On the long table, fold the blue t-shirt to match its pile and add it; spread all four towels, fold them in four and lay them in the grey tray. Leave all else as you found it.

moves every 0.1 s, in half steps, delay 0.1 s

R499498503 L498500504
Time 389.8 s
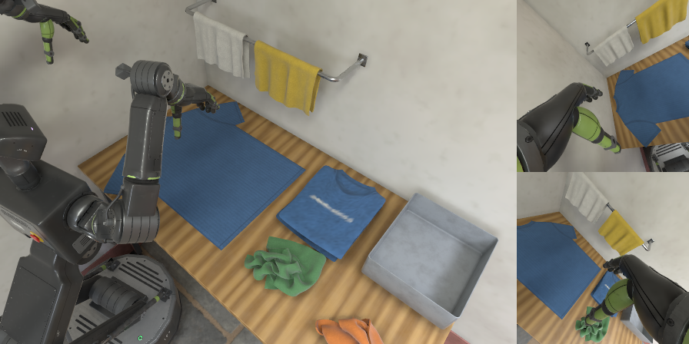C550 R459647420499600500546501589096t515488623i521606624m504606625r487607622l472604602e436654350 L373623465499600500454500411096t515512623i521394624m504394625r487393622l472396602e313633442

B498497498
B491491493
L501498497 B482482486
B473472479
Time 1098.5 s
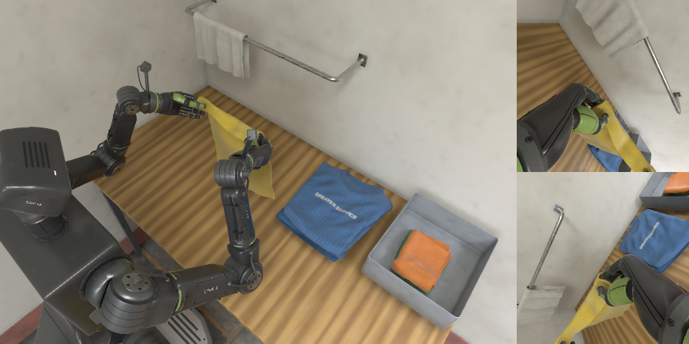C550 R497678436475521594587547513000t514543622i521556625m504556624r487552622l472554609e490722351 L456677472597521487499453412000t515456621i521442625m504442624r488446622l472444610e371721452

hold
hold
hold
hold
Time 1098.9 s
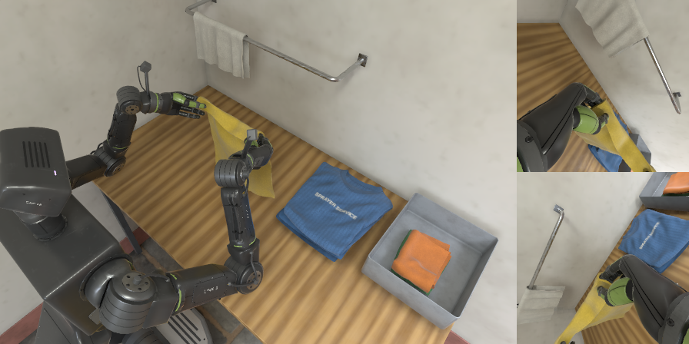C550 R497678436475521594587547513000t514543622i521556625m504556624r487552622l472554609e490722351 L456677472597521487499453412000t515456621i521442625m504442624r488446622l472444610e371721452

hold
hold
hold
hold
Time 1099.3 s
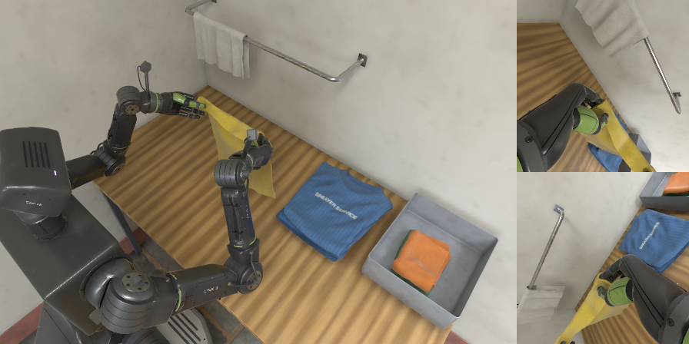C550 R497678436475521594587547513000t514543622i521556625m504556624r487552622l472554609e490722351 L456677472597521487499453412000t515456621i521442625m504442624r488446622l472444610e371721452

hold
hold
hold
hold
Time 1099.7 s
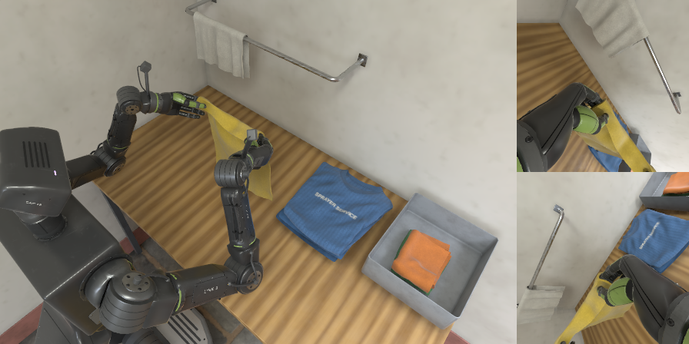C550 R497678436475521594587547513000t514543622i521556625m504556624r487552622l472554609e490722351 L456677472597521487499453412000t515456621i521442625m504442624r488446622l472444610e371721452

hold
hold
hold
hold
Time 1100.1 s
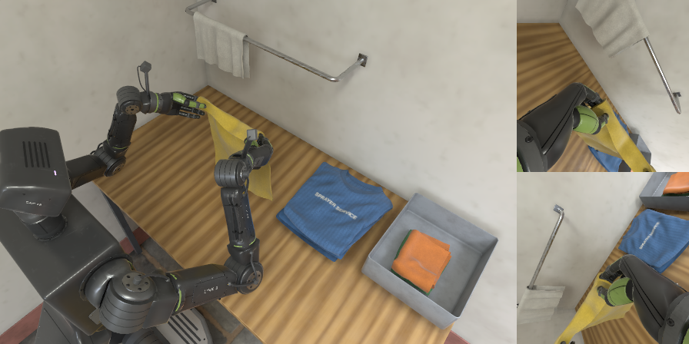C550 R497678436475521594587547513000t514543622i521556625m504556624r487552622l472554609e490722351 L456677472597521487499453412000t515456621i521442625m504442624r488446622l472444610e371721452

hold
hold
hold
R506496506497500502500 L504496507498500501500
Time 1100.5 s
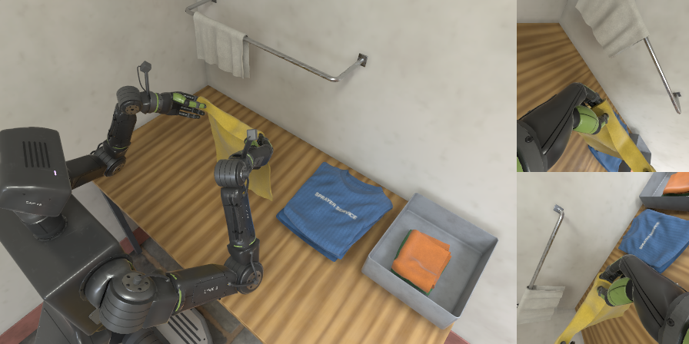C550 R497678436475521594587547513000t514543622i521556625m504556624r487552622l472554609e490722351 L456677472597521487499453412000t515456621i521442625m504442624r488446622l472444610e371721452

R512492514495500503500 L512494514496500505500
R512492518493498504500 L514492517494502506500
R512492518493498504500 L514494517494502506500
R515494519493498504500 L513494520494500506500
